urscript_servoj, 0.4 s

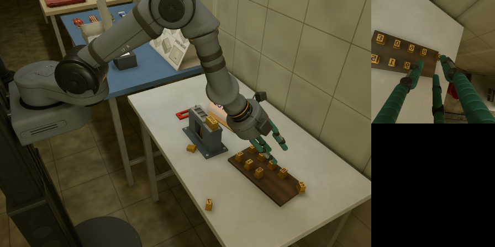R joints 51 -19 48 113 -16 -21 107, 615 -365 963, 55 -21 -81, 75 -30 59, 45. Torso joints 867. Base. Camera 100 -821 1601, 34 70 -63, 89 -45 -3
servoj([0.8904, -0.3353, 0.8358, 1.9800, -0.2838, -0.3646, 1.8757])
rq_move(165)
set_torso([0.867])
set_base([0.000, 0.000, 0.0000])

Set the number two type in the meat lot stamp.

servoj([0.9209, -0.2740, 1.1521, 1.7405, -0.2474, -0.6070, 1.8701])
set_base([0.000, 0.000, 0.0001])
